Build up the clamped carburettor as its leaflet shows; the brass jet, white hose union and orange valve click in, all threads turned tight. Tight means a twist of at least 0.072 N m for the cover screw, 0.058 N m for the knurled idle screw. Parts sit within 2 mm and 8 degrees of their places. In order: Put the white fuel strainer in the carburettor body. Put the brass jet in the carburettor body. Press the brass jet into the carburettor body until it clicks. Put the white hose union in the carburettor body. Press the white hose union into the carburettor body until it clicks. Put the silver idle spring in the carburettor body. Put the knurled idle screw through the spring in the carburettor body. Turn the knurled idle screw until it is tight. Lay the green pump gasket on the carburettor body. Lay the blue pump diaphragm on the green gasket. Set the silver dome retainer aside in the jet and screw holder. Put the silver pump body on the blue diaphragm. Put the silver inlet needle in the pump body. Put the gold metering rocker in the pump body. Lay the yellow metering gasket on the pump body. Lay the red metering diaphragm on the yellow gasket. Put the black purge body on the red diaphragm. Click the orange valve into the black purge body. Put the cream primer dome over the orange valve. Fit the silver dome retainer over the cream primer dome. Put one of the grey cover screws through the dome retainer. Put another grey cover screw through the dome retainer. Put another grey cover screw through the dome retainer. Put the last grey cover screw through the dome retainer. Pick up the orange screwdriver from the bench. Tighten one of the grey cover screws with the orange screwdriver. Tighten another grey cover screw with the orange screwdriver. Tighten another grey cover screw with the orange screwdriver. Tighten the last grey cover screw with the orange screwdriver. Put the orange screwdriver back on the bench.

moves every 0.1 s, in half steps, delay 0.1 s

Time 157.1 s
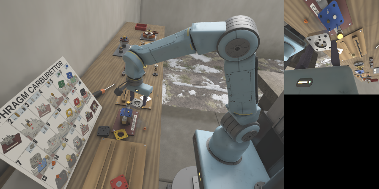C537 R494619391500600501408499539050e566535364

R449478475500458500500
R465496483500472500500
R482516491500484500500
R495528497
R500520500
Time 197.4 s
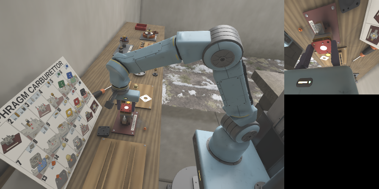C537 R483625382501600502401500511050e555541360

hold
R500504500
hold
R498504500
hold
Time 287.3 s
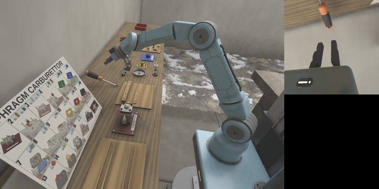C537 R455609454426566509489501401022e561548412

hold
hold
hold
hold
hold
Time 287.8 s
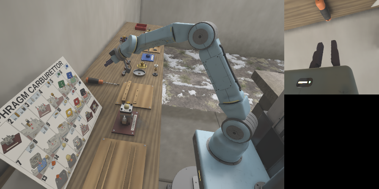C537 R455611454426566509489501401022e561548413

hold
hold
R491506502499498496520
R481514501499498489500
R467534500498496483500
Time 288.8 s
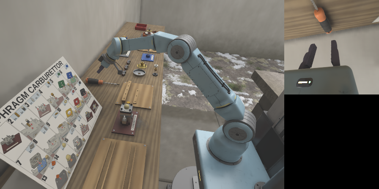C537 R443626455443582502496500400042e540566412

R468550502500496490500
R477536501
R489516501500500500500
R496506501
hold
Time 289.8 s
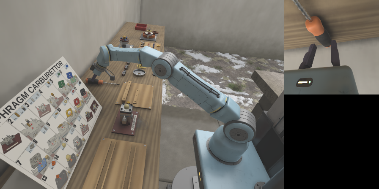C537 R434640455452588502498501400042e529585414

R485524501
R489518501
R495510503
R497506505
hold
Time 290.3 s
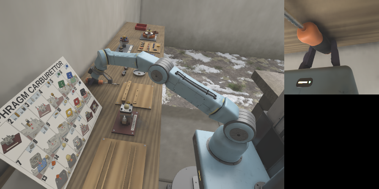C537 R431645456452588502498501400042e526592415

hold
hold
R500500500500500500480
hold
hold
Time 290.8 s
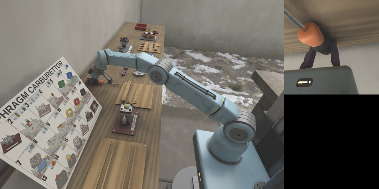C537 R430646456452588502498501400036e526593415

hold
hold
hold
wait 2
R500488500
R500474500
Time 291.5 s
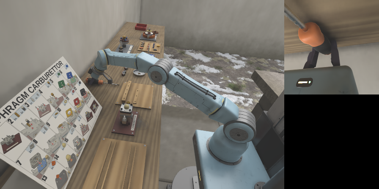C537 R430646456452588502498501400033e526593415

R506460500500502506500
R515454498501502515500
R525450498501504523500
R529450499501506527500
R530452497503506530500
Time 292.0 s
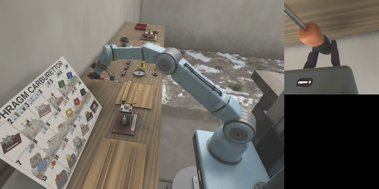C537 R434634456441581503495501400033e532579415

R535444498503506536500
R542440498502506540500
R540450498503506536500
R532468498503506528500
R515496499502502515500
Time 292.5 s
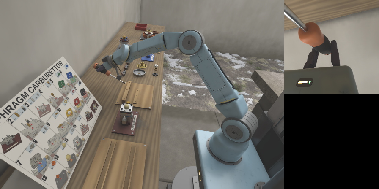C537 R444621455419557510489501401033e554560423

R506514501500500506500
R500518500
hold
hold
hold
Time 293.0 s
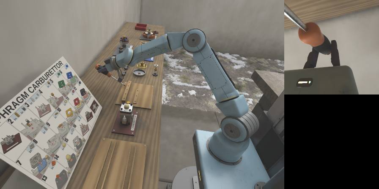C537 R445622455416553510488501401033e560561430

R508498500499500498500
R518496500499500496500
R525486500499500489500
R525478498497500479500
R532468496496500468500
R539462493497500464500
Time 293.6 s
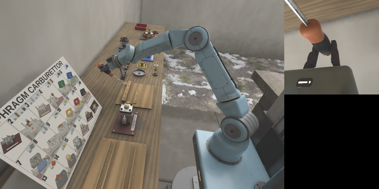C537 R449620455420560509489500401033e560556423

R542464496497500464500
R546468497495500462500
R547472495496500460500
R549474494496500458500
R549478494496500460500
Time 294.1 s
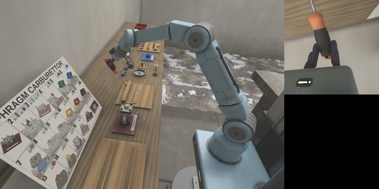C537 R460611454444583506489500401032e556549407

R551480494496500460500
R551482492496500460500
R553486493495500462500
R558490492495500462500
R560494492495500462500
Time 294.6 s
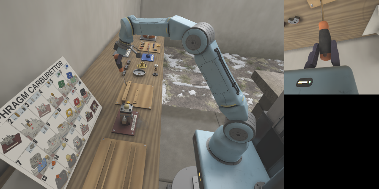C537 R474605452476597503488501401032e553549403

R551496492496500466500
R538500495496500474500
R521500497498500485500
hold
R492490500
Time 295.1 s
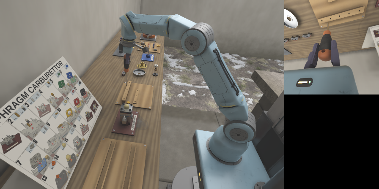C537 R485604451498600501488501401032e552549402

R481480501
R483486502
R494494500
hold
hold
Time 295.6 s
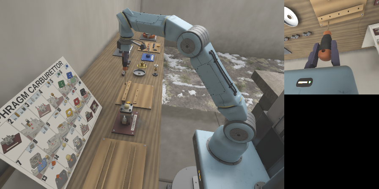C537 R483601451501600500488500401031e549552404

R500490500
R500478498500498500500
R502474484500494500500
R507478465500488500500
R515476440500464500500
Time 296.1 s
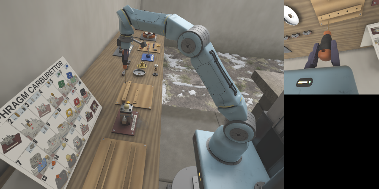C537 R483598450500600500490500401031e550551403

R523474423500442500500
R526474414500432500500
R527474410502430500500
R526474412500430500500
R524474413500430498500
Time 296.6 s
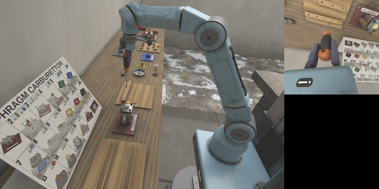C537 R488592432500600501533500406031e562540392

R523474417500430498500
R524474413500428500500
R523472415500430500500
R521472417500430500500
R517476422498430500500
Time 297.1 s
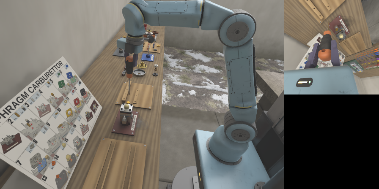C537 R495584406501600502588500452031e574532383

R516478428498430500500
R511488447500430500500
R505500470500436500500
R501502488498460500500
hold
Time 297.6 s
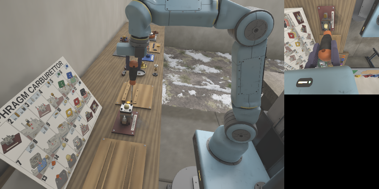C537 R498580390500600502599500515031e580529379

R500500500500498500500
hold
hold
R500500502
R500502502
R500508502500500502500
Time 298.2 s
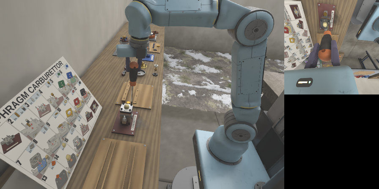C537 R498580390500600501598499522031e580529379

R500512500
hold
hold
R499506496500542500500
R502506490500582500500
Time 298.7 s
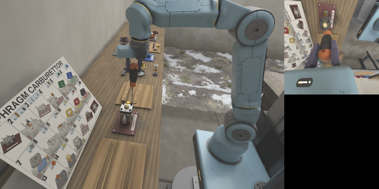C537 R498581390500600501598500521031e580529379

R501504486500596500500
R498504485500600500500
R495504486500600500500
R493504488500600500500
R490504489500602500500
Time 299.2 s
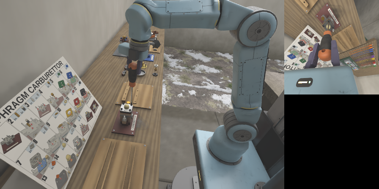C537 R498582386500600501581501441031e580529377

R488504491500602500500
R487504493500602502500
R486504497500602502500
R484504498498604500500
R483504502498606500500
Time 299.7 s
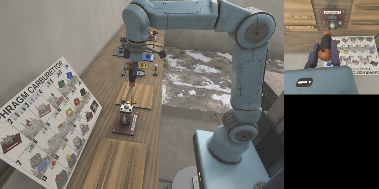C537 R496582384499600501501501400031e578530374

R485504502500606502500
R486504505500604502500
R485504509500606500500
R487504511498608500500
R490504514500608502500
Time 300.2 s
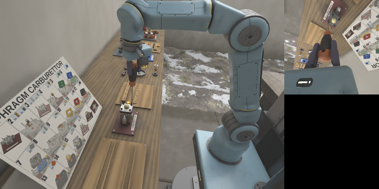C537 R492582385500600501417501444031e573531372

R494504515500610502500
R496504516500610502500
R498504516500610502500
R501504515500610502500
R505504514500610502500
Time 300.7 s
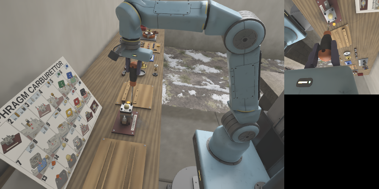C537 R491582389500600501409500541031e571532371

R507504512500610502500
R510504511500610500500e505498481
R511504507500608500500
R514504503502604500500
R514504501500604500500
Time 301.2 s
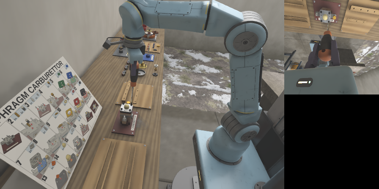C537 R493582392500600501486500599031e571532367

R513504499500606500500
R511504499500588500500
R507504498500558500500
R503504497500536500500
R501504496502530500500e499504481
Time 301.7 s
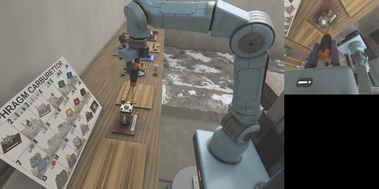C537 R497582392500600500563500578031e574531364

R502506499500528500500e489510462
R500506498500528500500e481514450
R501506496502528500500e477518443
R501506496502528500500e477520445
R500502498502522500500e479520453
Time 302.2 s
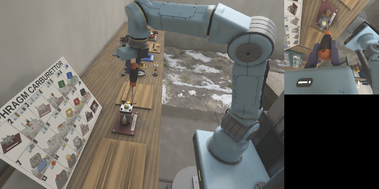C537 R498582391500600500581500559031e570534354

R500494500502508500500
R498488501501480502500e497502497
R492488506500432502500
R486496507500398500500
R486498507500386500500
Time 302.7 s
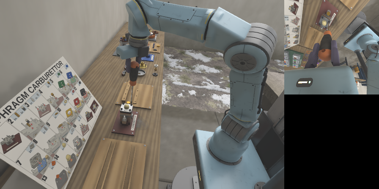C537 R497580391500600501573500569031e568536350

R485498502500386500500
R484498498500390500500
R485500494500390500500
R487500493500392500500
R490500491500392500500
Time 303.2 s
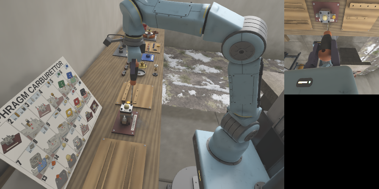C537 R493580392500600501486499599031e568534360

R491500487502390500500
R493498486502388500500
R496500484500388500500
R499500485500390500500
R504500484500392500500
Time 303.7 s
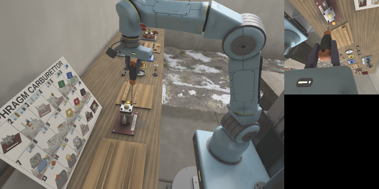C537 R491580389499600501404499529031e569533365

R506500485500392500500
R507500487500392498500
R511500490502392499500
R515500491502392500500
R514500495500394500500
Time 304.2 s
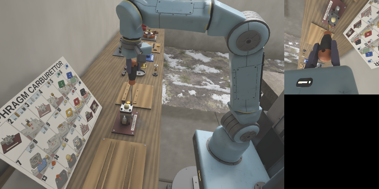C537 R492580385500600501425501433031e573532368

R515498498500394500500
R515498499500394500500
R516498502502396500500
R513502505502398500500
R513500507500398500500
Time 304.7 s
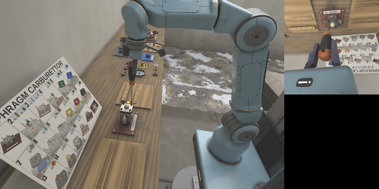C537 R496580384500600501514501401031e577530371

R510498511500400500500
R507500512500398500500
R505500512500400500500
R503500513500402500500
R501498513500404500500
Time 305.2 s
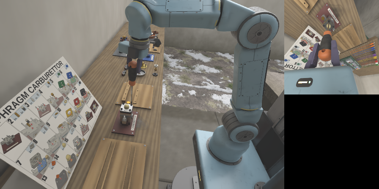C537 R499580387500600501589501454031e580529374

R499498514500404500500
R497500512500406500500
R495500511500410500500
R494506509500432500500
R497514505500470500500
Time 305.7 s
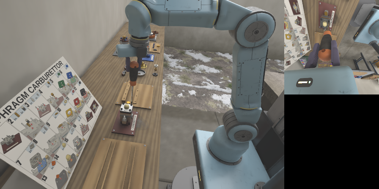C537 R498580390500600501592500539031e579529377

R500514500500492500500
hold
hold
R498504500500508500500
R501504494500542500500
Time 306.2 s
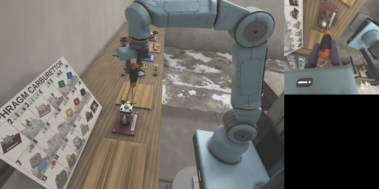C537 R498582391500600501585500552031e579529377

R505504489500580500500
R505504487500598500500
R501504486500600500500
R499504485500600500500
R497504487500600502500
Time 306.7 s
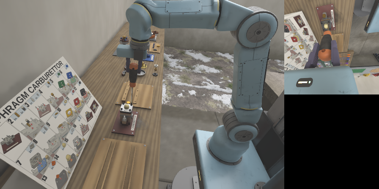C537 R499582388500600501599500487031e580529375

R495504486500602502500
R491504487500602500500
R488504489500602502500
R487504493498600501500
R485504494500604502500
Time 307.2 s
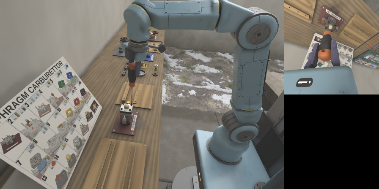C537 R498582385500600501549501413031e579529372

R485504494500608502500
R484504498500608502500
R483504502500606502500
R483504504500606502500e482508483
R484504506500610502500e484506482
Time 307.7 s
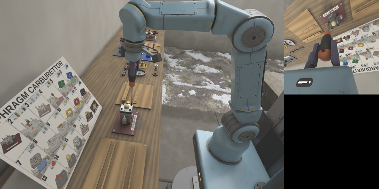C537 R494582384500600501456501410031e575531370

R485504511500612502500
R488504514500610502500
R492504515500610502500
R494504515500612502500
R496504516500610500500
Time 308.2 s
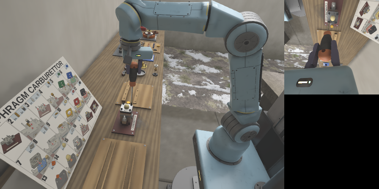C537 R491582387500600501400500490031e571532367

R501504515500610500500
R504504516501612502500
R507504514501610502500
R507504512500610500500
R510504509500610500500
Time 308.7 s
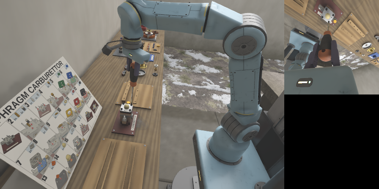C537 R492582391500600501439499580031e569533363

R513504505500610500500
R514504503500612500500e501504469
R515504499500612500500
R513504497500602500500
R509504496500584500500
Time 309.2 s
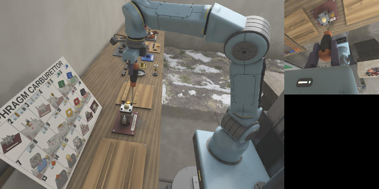C537 R495582392500600501535499594031e570534357

R505504495500570500500
R506506493500566500500
R505500495500548500500e491510469
R501492496500520500500
R496488499502482500500e492506490
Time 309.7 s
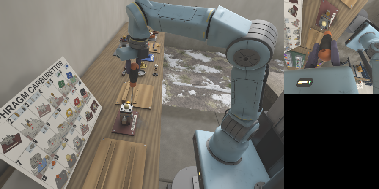C537 R498582391500600500584500555031e569535351

R493490504500444502500e498500508
R490496506500424500500
R488498505500408500500
R487500503500396500500
R485500501502390500500
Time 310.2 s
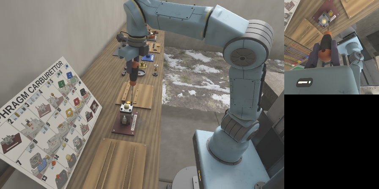C537 R496580392500600501545499589031e568535354

R486498499500390500500
R487498495500392500500
R488500491500394500500
R491500487500390500500
R491500487500390500500
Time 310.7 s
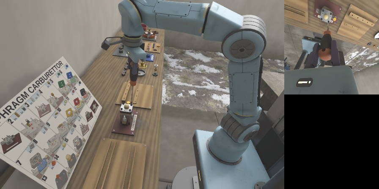C537 R492580391500600501447499585031e569534361

R493500486500388500500
R498500485500390500500
R502498484502392500500
R506498485502390500500
R507500487500392498500
